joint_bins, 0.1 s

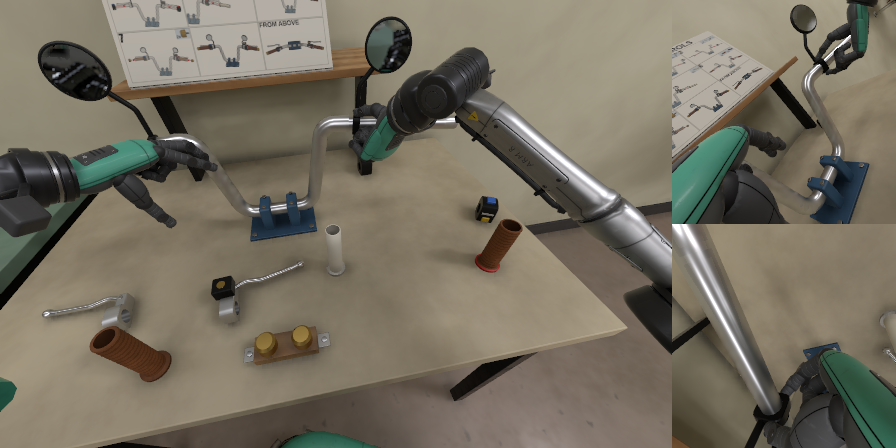R joints 79 16 -55 92 -127 68 14, 633 103 258, 67 74 -4, -1 -5 -100, 16, tips 17 27 124, 14 72 125, 6 45 63, -10 43 55, -22 42 51. L joints 80 125 -71 138 118 -18 -20, 422 350 220, 44 -16 -88, -83 30 -47, 96, tips 15 10 124, 24 -103 125, 7 -103 125, -10 -40 66, -22 -39 60. Torso joints 192. Base. Head 14 34. Camera 167 21 460, 68 20 -71, 24 -97 -5

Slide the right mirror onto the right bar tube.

128 127 128 127 127 128 129 3 128 128 128 128 128 128 128 128 128 128 128 128 128 128 128 128 128 128 128 128 128 128 255 128 128 128 128 128 128 128 128 128 128 128 128 128 128 128 128 128 128 128 128 128
